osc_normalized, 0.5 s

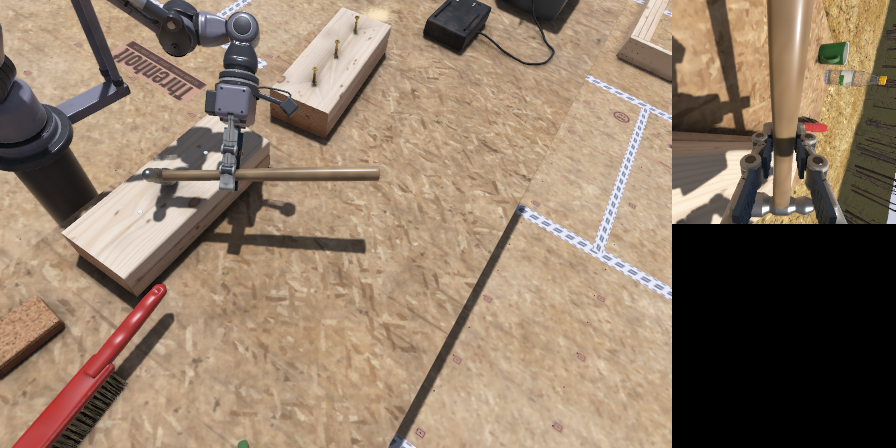R 438 160 134, 50 -64 -58, 34 -47 81, 21. Camera 808 -91 707, -28 46 -85, 75 65 11

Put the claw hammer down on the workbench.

[-0.064, 0.435, 0.235, -0.528, -0.480, 0.081, 1.00]
